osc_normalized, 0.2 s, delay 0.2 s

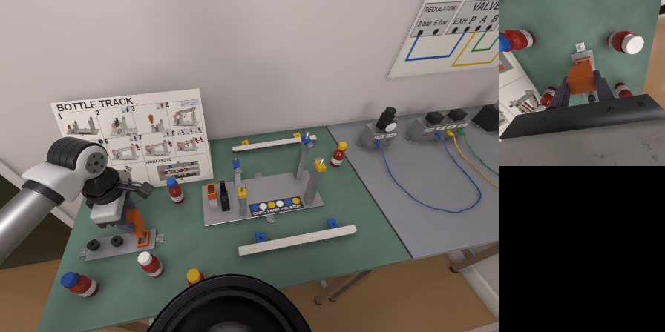R 568 214 121, 1 0 -100, -100 2 -1, 42. Base. Camera 246 -16 625, 64 -14 -75, -21 -98 0

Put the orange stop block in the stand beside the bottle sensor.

[0.089, -0.270, 0.089, -0.012, 0.003, 0.001, 0.42, 0.000, 0.000, 0.000]
